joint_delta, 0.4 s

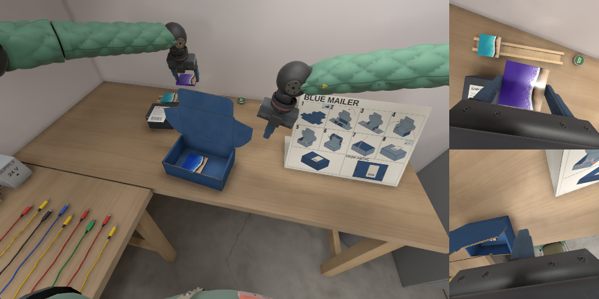R joints 104 48 -112 126 -89 65 -85, 625 -126 195, 4 17 -99, -31 -93 -17, 0. L joints 97 37 -105 85 81 -65 47, 969 201 207, 35 -3 -94, -8 -100 0, 85. Torso joints 760. Base. Head 2 48. Camera 145 2 656, 66 2 -75, 3 -100 0

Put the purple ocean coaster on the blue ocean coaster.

R499499499499499500500500 L550598507603523465467490 B500500500 E501500
